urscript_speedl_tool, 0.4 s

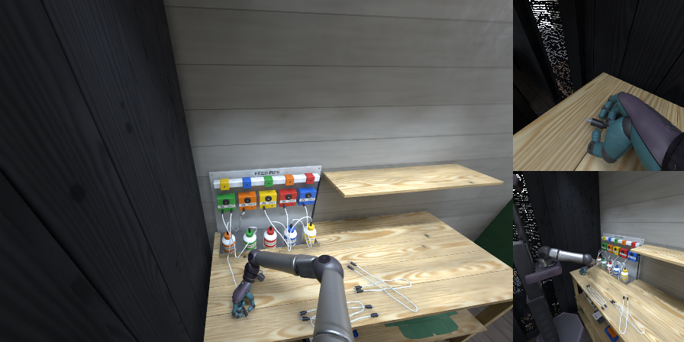R -48 928 371, 25 85 -47, -89 0 -46, 13, tips 18 27 106, 17 66 108, 6 44 74, -10 40 66, -21 39 60. Base. Camera 925, 0 47 88, 100 0 0

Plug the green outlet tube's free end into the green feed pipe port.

speedl(in_tool([0.000, 0.000, 0.000, 0.00, 0.00, 0.00]), a=5)
rq_move(240)
set_thumb([0.000, 0.013, 0.000])
set_index([0.003, -0.017, 0.000])
set_middle([0.000, 0.000, 0.000])
set_ring([0.000, 0.000, 0.000])
set_little([0.000, 0.000, 0.000])
set_base([0.000, 0.000, 0.000])
